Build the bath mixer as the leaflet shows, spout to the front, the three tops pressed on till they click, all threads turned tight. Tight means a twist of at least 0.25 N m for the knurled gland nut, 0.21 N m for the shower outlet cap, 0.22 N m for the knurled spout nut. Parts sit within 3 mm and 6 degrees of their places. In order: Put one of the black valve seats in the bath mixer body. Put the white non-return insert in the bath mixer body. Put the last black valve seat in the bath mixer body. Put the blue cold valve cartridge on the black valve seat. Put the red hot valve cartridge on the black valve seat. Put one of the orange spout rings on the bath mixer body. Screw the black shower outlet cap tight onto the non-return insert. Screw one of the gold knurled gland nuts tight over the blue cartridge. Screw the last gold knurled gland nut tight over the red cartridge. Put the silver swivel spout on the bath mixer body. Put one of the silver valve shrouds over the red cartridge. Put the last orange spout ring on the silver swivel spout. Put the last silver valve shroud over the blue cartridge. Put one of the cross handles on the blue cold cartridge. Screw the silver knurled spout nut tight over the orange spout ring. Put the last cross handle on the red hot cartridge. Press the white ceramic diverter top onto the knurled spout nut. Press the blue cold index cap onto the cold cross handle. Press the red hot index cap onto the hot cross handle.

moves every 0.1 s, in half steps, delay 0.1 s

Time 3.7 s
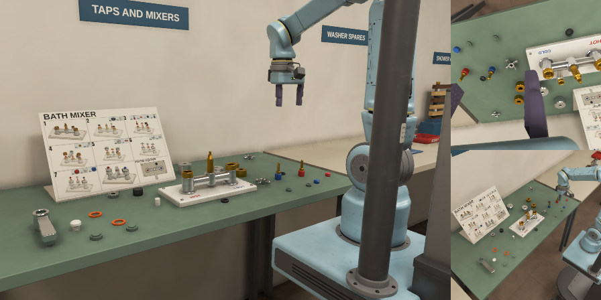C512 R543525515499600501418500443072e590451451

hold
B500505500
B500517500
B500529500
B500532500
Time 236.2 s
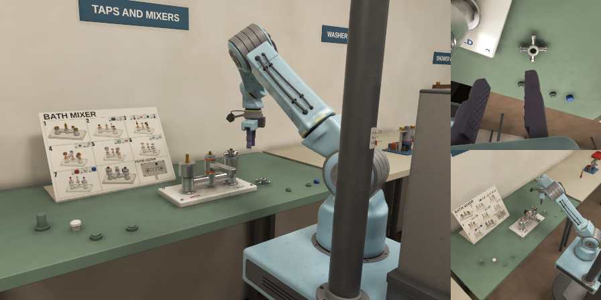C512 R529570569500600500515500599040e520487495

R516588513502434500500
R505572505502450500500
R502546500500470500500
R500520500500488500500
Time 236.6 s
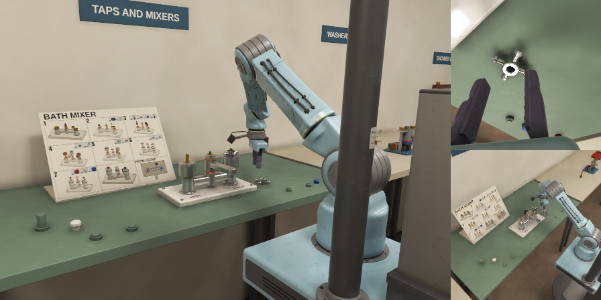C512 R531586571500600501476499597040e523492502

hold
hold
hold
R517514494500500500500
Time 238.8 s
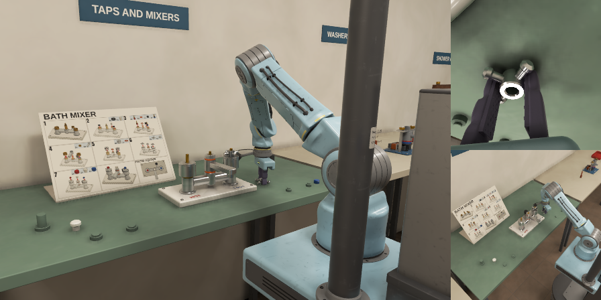C512 R536599569500600501475499597025e524496506

R490412492500482500500
R481402488500474500500
R468398479500470500500
R458404472500468500500
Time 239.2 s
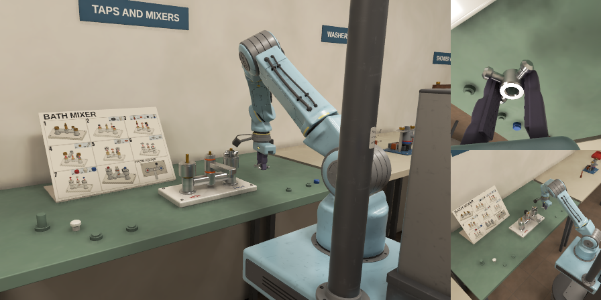C512 R534580567499600501460499592025e527484496

R444418465500466500500
R434426459500464500500
R426438453500464500500
R419446448500462500500
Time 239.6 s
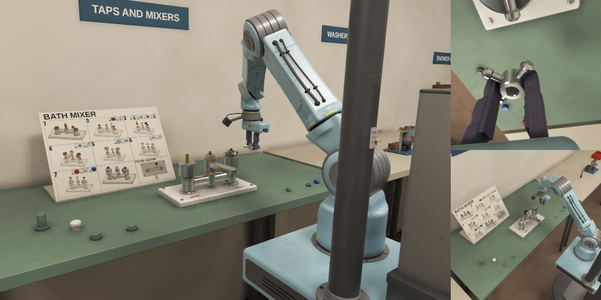C512 R521562559499600501438498578025e527474484

R414458446500462500500
R412468444498464500500
R409478443498464500500
R411486442500464500500
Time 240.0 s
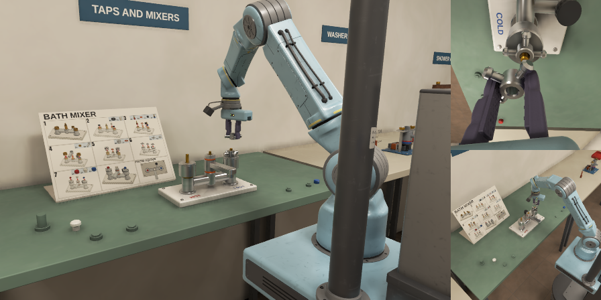C512 R502553547499600501418499558025e526471474

R409494441500464500500
R409504441500466500500
R409518443500468500500
R416528447500470500500e460520479
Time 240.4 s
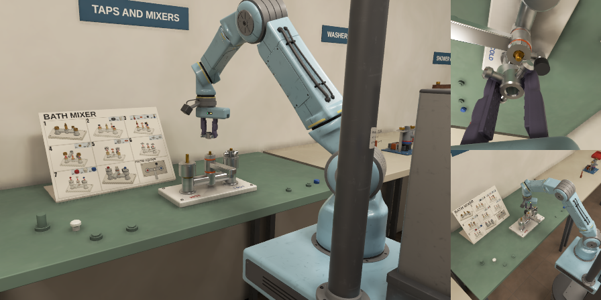C512 R481553534499600501406499534025e520472469

R436538460500476500500
R463540476500484502500
R485526491500492502500
hold
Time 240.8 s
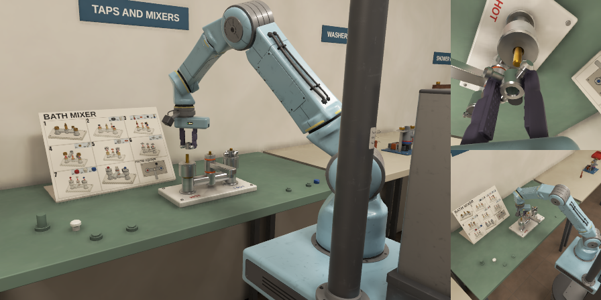C512 R470561527499600501402499518025e514475467

R500500498
hold
R500502500
R500514500
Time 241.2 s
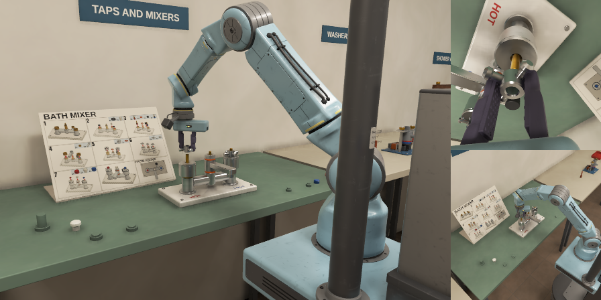C512 R469561526499600501402499518025e514476467

R500528500498498499500
R500534500
R500530500500500500500
R502522500
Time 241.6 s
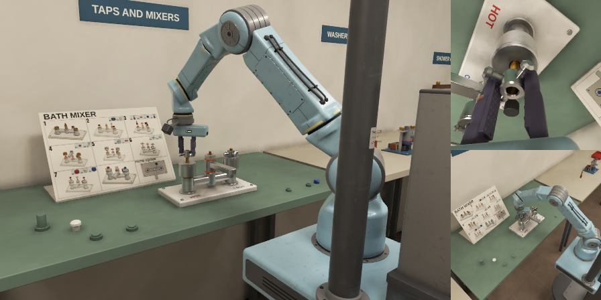C512 R469567527499600500402499517025e512478469

R502516500
R500510500
hold
R500500500
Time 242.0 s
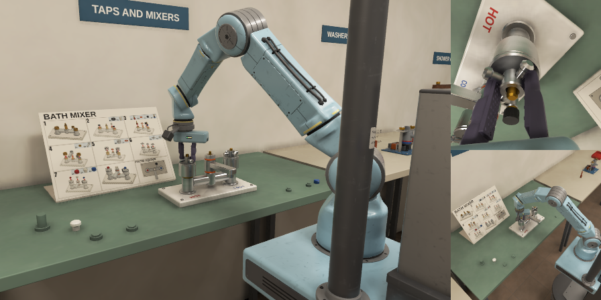C512 R469570526499600500402499518025e511479469

hold
R500500500500500500510
R500500500500500500509
hold
hold
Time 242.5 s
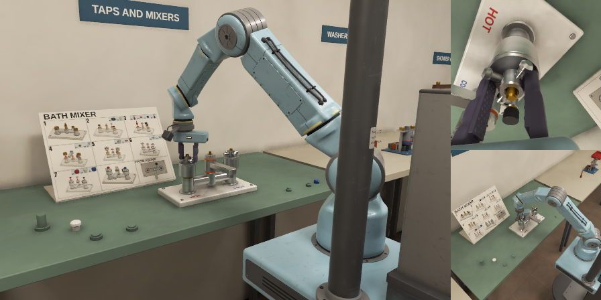C512 R469570526499600500402499517035e511479469

R500498500
R498482500
R493464498500498500505
R476456479500494500500
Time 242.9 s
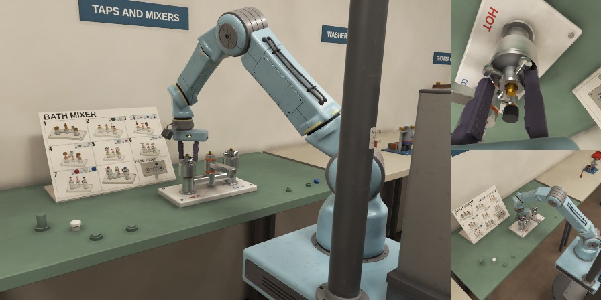C512 R469566526499600500401499517036e512477468

R456460456500488500500
R438482435500482500500
R432506427500480500500
R427520426500478500500
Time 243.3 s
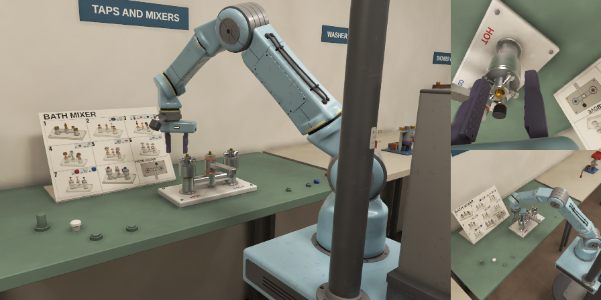C512 R456562514499600500400499505040e510477462

R427526424500478500500
R427528424500478500500
R429530425500476500500
R429530425500474500500
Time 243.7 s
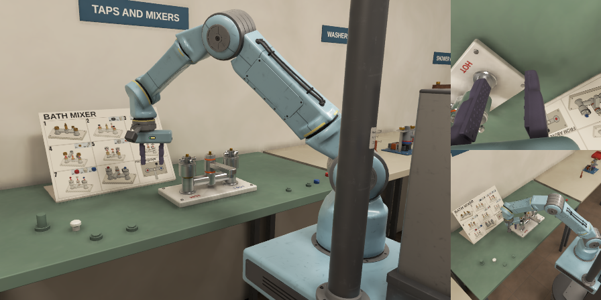C512 R440568498499600500401499488040e502483456

R429530425500474500500
R430532427500476502500
R429534425500476502500
R430534427500478500500
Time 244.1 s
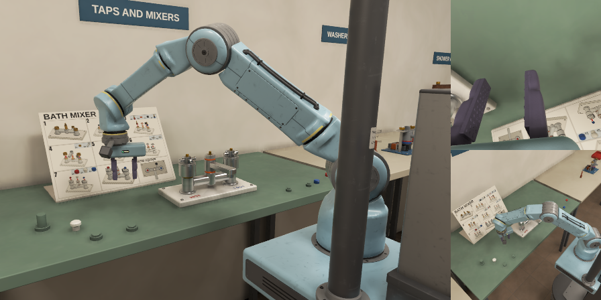C512 R425575482499600500405499470040e493491450

R429534425500478500500
R430536427500478500500
R433534430500480502500
R444530442500484502500
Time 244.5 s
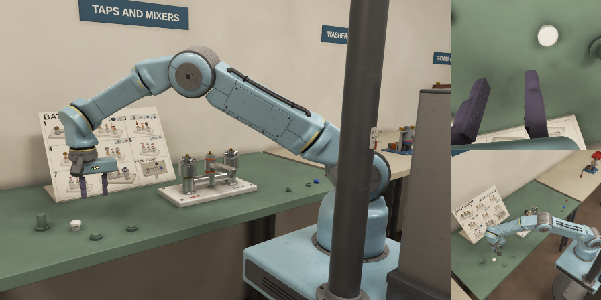C512 R409582466499600501411500454040e484505445

R460522456500490500500
R478512477
R492504492498498500500
hold
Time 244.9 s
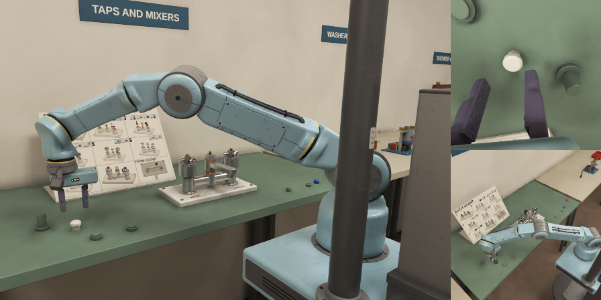C512 R404585459500600500413500450040e480512443

hold
R500516508
R500532516
R500544515
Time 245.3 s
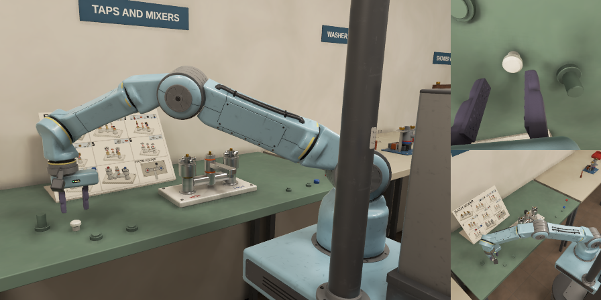C512 R404589461499600500413499450040e480513444

R500544506
R500536502
R503524503
R502512501
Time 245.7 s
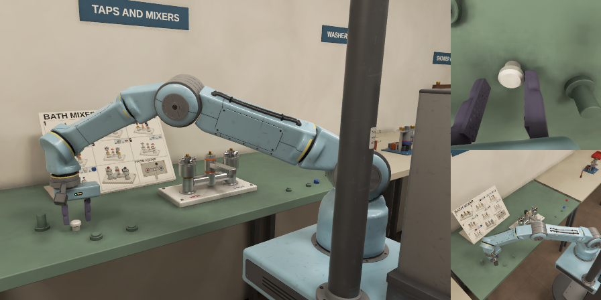C512 R404596462499600500413499450040e478517445

hold
hold
R500500500500500502460
hold
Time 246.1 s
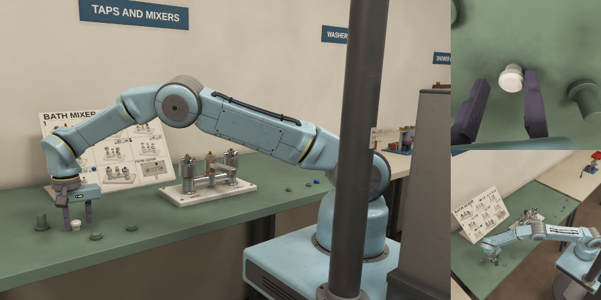C512 R404597462499600500413499450039e478517445

hold
hold
hold
hold
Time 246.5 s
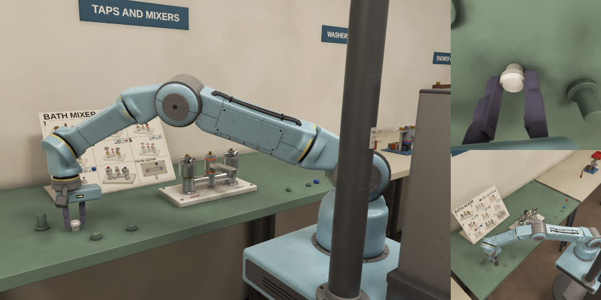C512 R404597462498600500413499450024e479517445

hold
hold
R503474503
R511448510
R529432526
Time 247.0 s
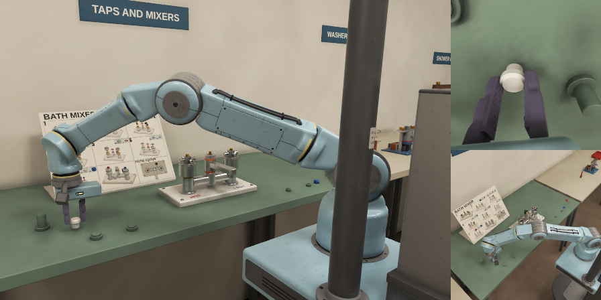C512 R405591463498600500413499450024e480513445

R548432543e535428508
R559436555e541426514
R564444558
R568450563
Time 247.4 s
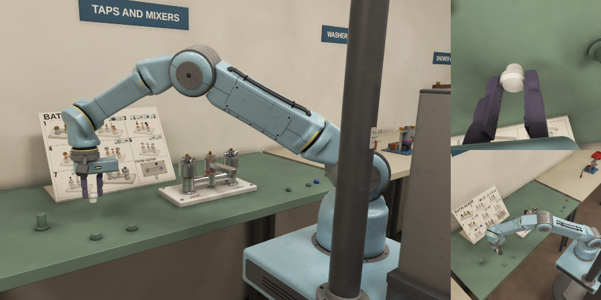C512 R417578474498600500413498450024e489497448

R570454565
R572458564
R572462564
R573464566
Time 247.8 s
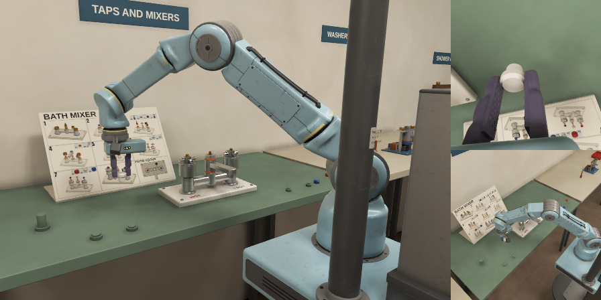C512 R433569488498600500413499450024e500484454

R573466568
R573468568
R573468566
R573470568
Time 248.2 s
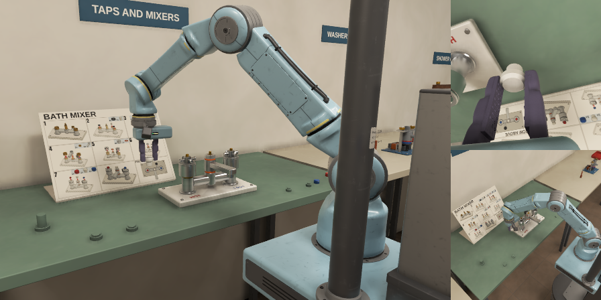C512 R449561503498600500413499450024e510476460

R575474568
R575478568
R575478568
R575480570
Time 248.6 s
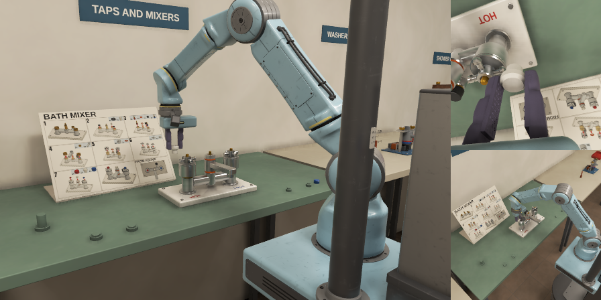C512 R465556517498600500413499450024e520471466

R575486570
R575492568
R573500566
R556514552
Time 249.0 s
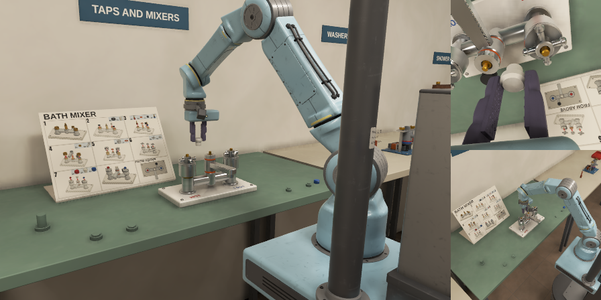C512 R482554532499600500413499450024e527469473

R537526534
R517518516
R505506505
hold
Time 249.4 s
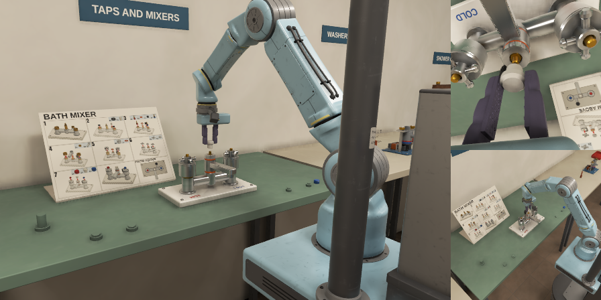C512 R487558537499600500413499450024e528470476

hold
R500512500
R500524500
R499526502e486508503
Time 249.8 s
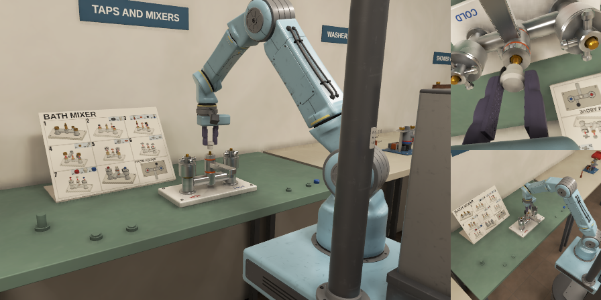C512 R487560537499600500413499450024e528471477

R500518500e488506501
R500510500
hold
hold
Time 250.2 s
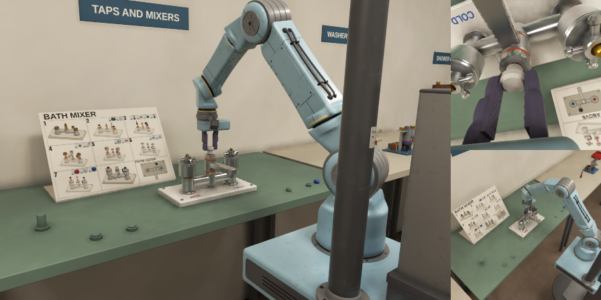C512 R487563537499600501413499450024e526472477

R500504500
R500508500
R500512500
R500516500
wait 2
R500506502
R500496502
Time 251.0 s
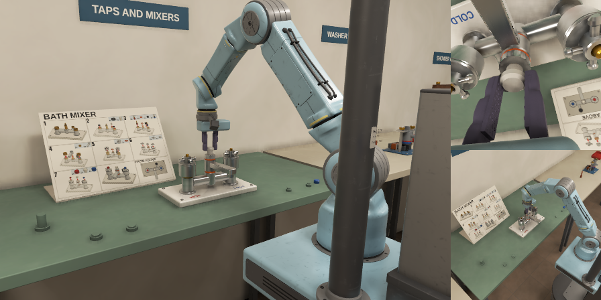C512 R487563537499600501413499450024e526472477

hold
hold
R500494502500500500510
hold
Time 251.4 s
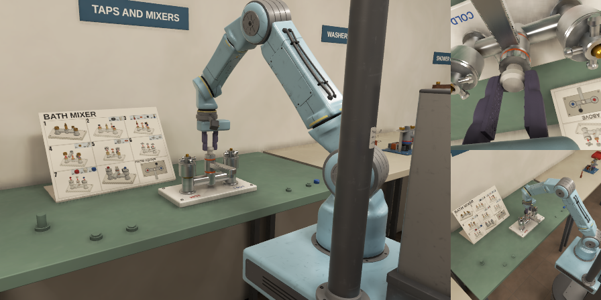C512 R487563537499600500413499450026e526471477

R500496502
hold
R502496501
R502484500
R509472502500502500500
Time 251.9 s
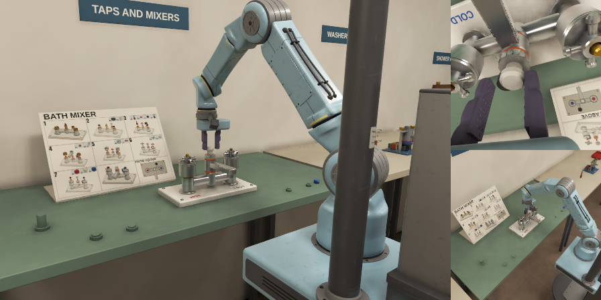C512 R487562537499600500413499450034e527471477

R541474514500508500500
R574486524500514500500
R592502530500516500500
R597512531500518500500
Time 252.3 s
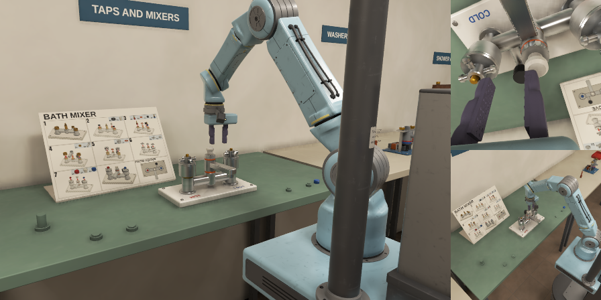C512 R498558540499600500410499456034e533468477

R597520533500518500500
R597522533500520498500
R595524532500520498500
R595528532500520500500
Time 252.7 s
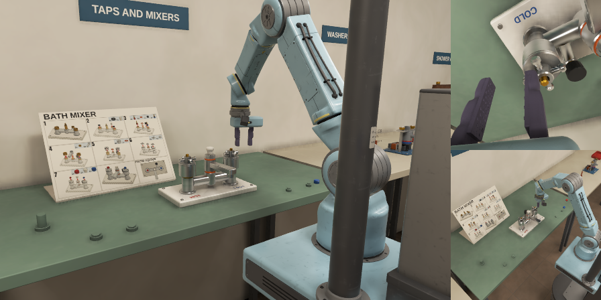C512 R519562547499600500405499470034e540467482

R597530531500522500500
R595530532502522500500
R592530530502522500500
R592530530500520498500
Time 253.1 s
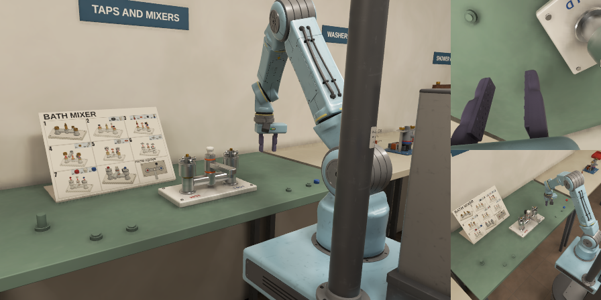C512 R540569554499600501401499485034e546469489

R593532532500520498500
R591534533500520500500
R592536530500520500500e526526547
R590538531500520500500e526530547
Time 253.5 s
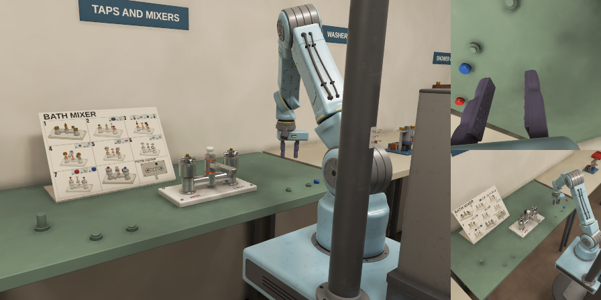C512 R561576560500600501400500501034e552474499

R588540529500518500500
R587542527502516500500
R568540522502514500500
R545536515500510498500
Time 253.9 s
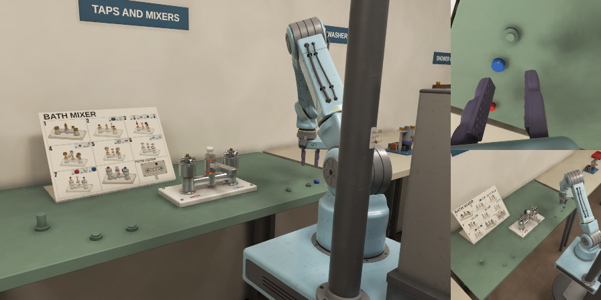C512 R580585566500600501401500514034e560481509

R523520509
R504506501500502500500
hold
R500500500
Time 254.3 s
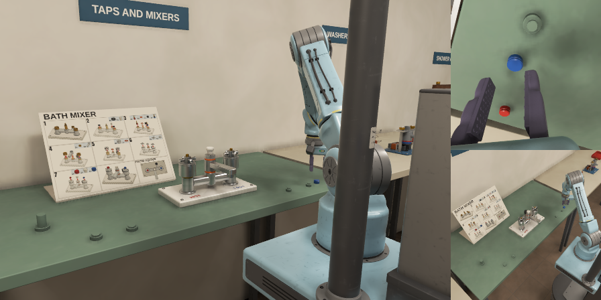C512 R584588568500600501402500517034e561483511

R500502502
R504516507
R507530513
R509542512
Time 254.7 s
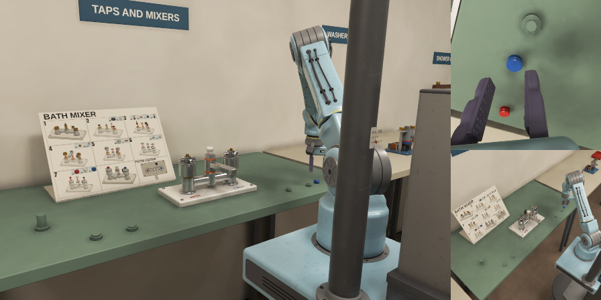C512 R584591569500600501402500517034e561485514

R506542507
R502534501
R502522500
R501512498
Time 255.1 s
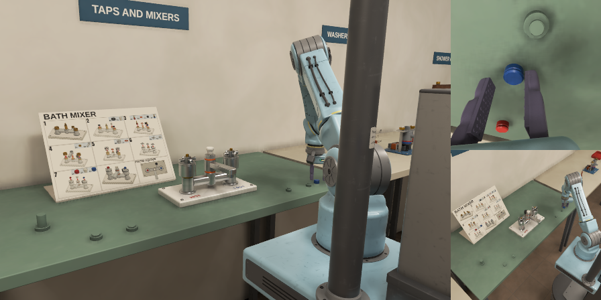C512 R586599570500600501401500517034e563490517

hold
R500500500
R500500500500500500466
hold
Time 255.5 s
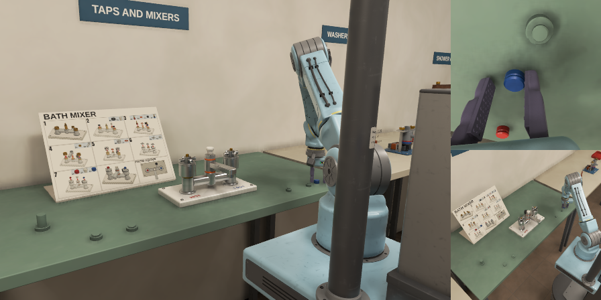C512 R586600570500600501401500517034e563490518

hold
hold
hold
hold
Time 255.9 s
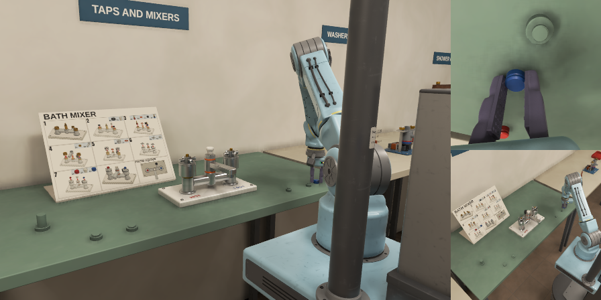C512 R586600570500600501401500517020e563490518

hold
hold
R494474500
R481446497
R454434489
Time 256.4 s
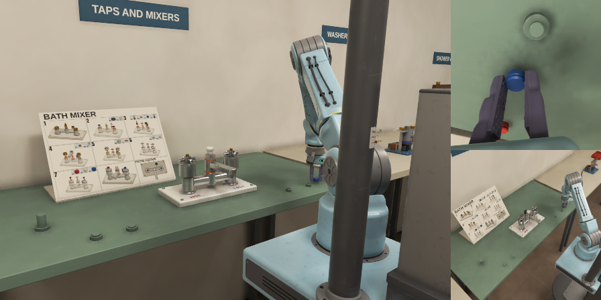C512 R584594570500600501402500517020e561487515

R430436483
R414440479500498500500
R409446476
R410452478
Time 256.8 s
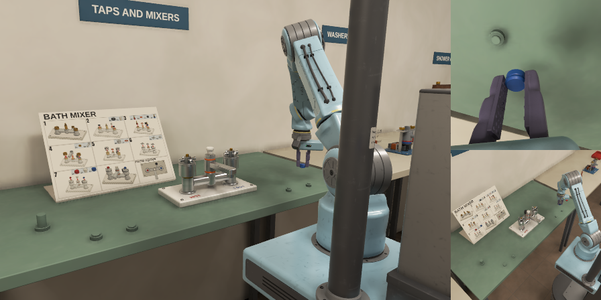C512 R567581565500600501401500517020e552478504

R405454477
R405456477
R403456477
R403460477
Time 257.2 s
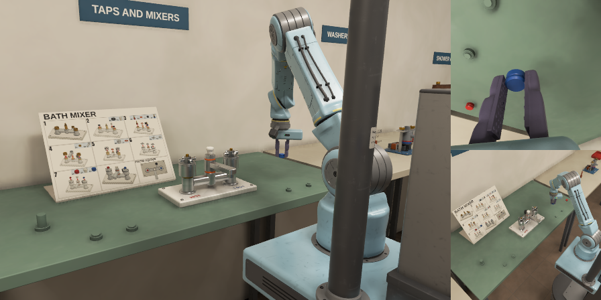C512 R546571560500600501401500517020e543473493

R401462476
R403464475
R401466476e460498465
R399470476
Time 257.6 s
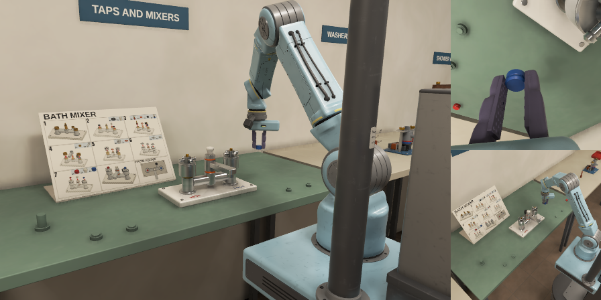C512 R524563555500600501401499517020e535471485

R401476476498498500500
R421488481
R441500486
R469506491
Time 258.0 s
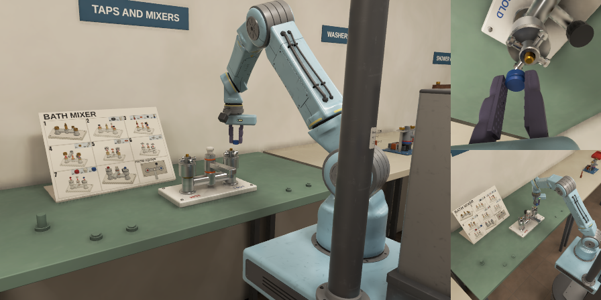C512 R506560551500600500401499516020e528473481

R491504496
R500500500
hold
R500502500
R500510500
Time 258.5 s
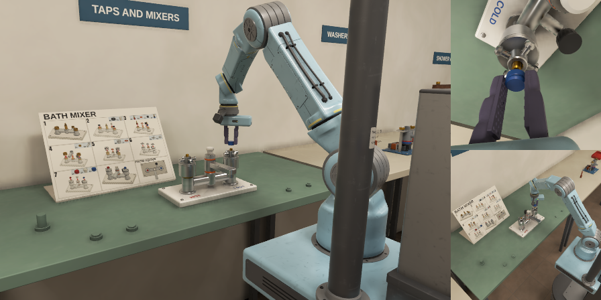C512 R505560551499600500401499516020e527473481

R500518500
R500520500
R502516500
hold
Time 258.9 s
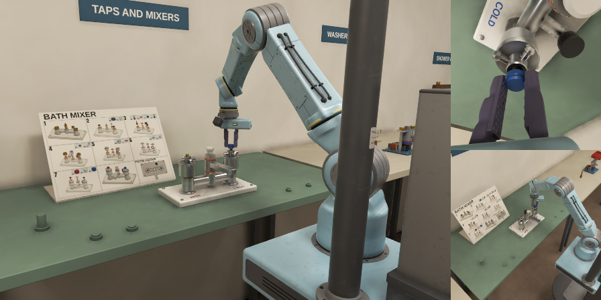C512 R505564551499600500401499516020e526474482

R500504500
hold
hold
R500500500500500500510
R500500500500500500509
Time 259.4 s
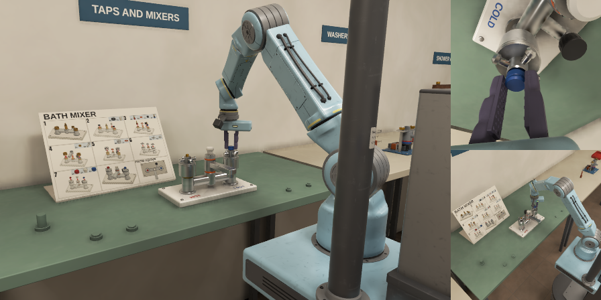C512 R505564551499600500401499516020e526474482

hold
hold
R498492500
R496480501
